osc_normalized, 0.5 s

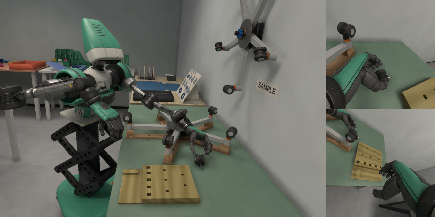R 481 -400 205, 1 0 -100, 100 10 1, 54, tips 15 12 124, 21 82 126, 4 82 125, -13 82 121, -27 84 110. L 770 -81 65, 34 -66 -66, -89 -46 0, 54, tips 15 -12 124, 21 -81 125, 4 -82 126, -12 -82 121, -27 -84 110. Base. Camera 999 -1052 590, -39 86 -31, 90 43 6

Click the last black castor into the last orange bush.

[0.000, 0.000, 0.000, 0.000, 0.000, 0.000, -0.14, 0.000, 0.000, 0.000, 0.000, 0.000, 0.000, 0.000, 0.000, 0.000, 0.000, 0.000, 0.000, 0.000, 0.000, 0.000, -0.008, -0.001, -0.200, 0.000, 0.000, 0.000, -0.12, 0.000, 0.000, 0.000, 0.000, 0.000, 0.000, 0.000, 0.000, 0.000, 0.000, 0.000, 0.000, 0.000, 0.000, 0.000, 0.000, 0.000, 0.000]
